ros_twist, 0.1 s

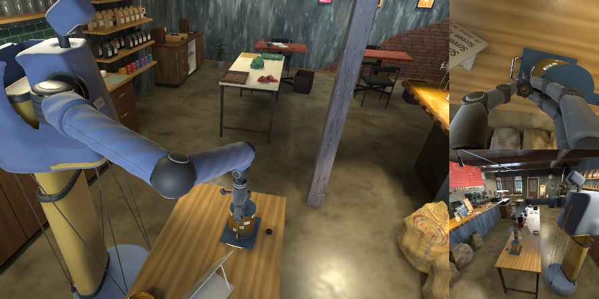R 750 -271 188, 3 -1 -100, 23 97 -1, 20, tips 0 -23 176, 15 21 177, -15 19 177. Base. Camera 585 -1205 1146, 8 84 -53, 100 -8 3

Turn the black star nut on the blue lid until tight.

twist: {linear: {x: 0.003, y: 0.000, z: 0.000}, angular: {x: 0.08, y: -0.01, z: -1.87}}
gripper: {position: 0.005}
thumb: {thumb_x: 0.000, thumb_y: 0.000, thumb_z: 0.000}
index: {index_x: 0.000, index_y: 0.000, index_z: 0.000}
middle: {middle_x: 0.000, middle_y: 0.000, middle_z: 0.000}
cmd_vel: {linear: {x: 0.000, y: 0.000}, angular: {z: 0.00}}
